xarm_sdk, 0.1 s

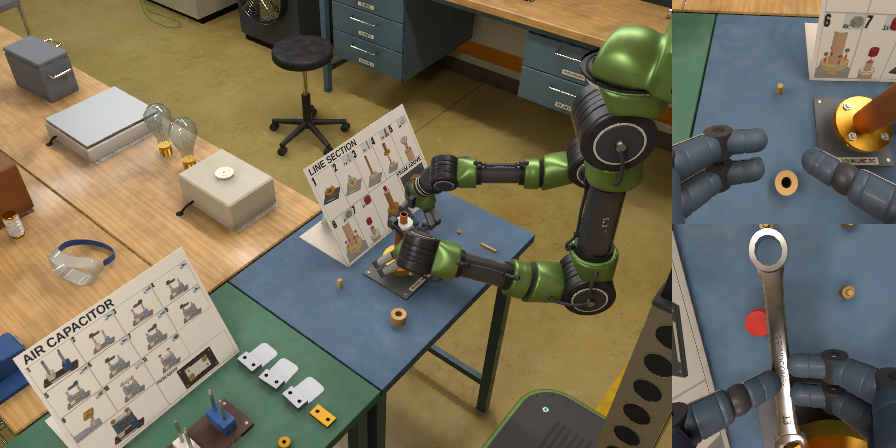R 574 43 942, -1 -1 -100, -100 0 1, 4, tips 0 -11 129, 12 11 131, -12 11 131. L 470 317 1087, 65 -5 -76, -9 -100 -1, 23, tips 0 21 129, 12 -20 131, -12 -20 130. Base. Camera -218 1215 2200, 52 -54 -66, -75 -66 -4
right.set_servo_cartesian([574.5, 43.2, 942.4, 179.6, -0.4, -90.1])
right.set_gripper_position(28)
right.move_thumb(0.0, -10.5, 128.7)
right.move_index(11.5, 10.7, 130.9)
right.move_middle(-11.5, 10.8, 131.5)
left.set_servo_cartesian([470.0, 317.4, 1086.6, -179.3, -40.4, -5.7])
left.set_gripper_position(158)
left.move_thumb(0.0, 20.7, 129.0)
left.move_index(11.5, -19.6, 130.7)
left.move_middle(-11.5, -20.0, 130.4)
base.move(0.0, 0.0, 0.0)

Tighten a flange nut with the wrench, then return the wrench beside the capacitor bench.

right.set_servo_cartesian([579.0, 43.8, 942.7, 179.7, -0.2, -87.3])
right.set_gripper_position(0)
right.move_thumb(0.0, 5.5, 117.8)
right.move_index(11.5, -2.3, 122.7)
right.move_middle(-11.5, -1.4, 124.9)
left.set_servo_cartesian([469.9, 317.5, 1086.6, -179.3, -40.4, -5.7])
left.move_thumb(0.0, 20.1, 128.9)
left.move_index(11.5, -19.2, 130.5)
left.move_middle(-11.5, -19.6, 130.8)
base.move(0.0, -0.2, 0.0)
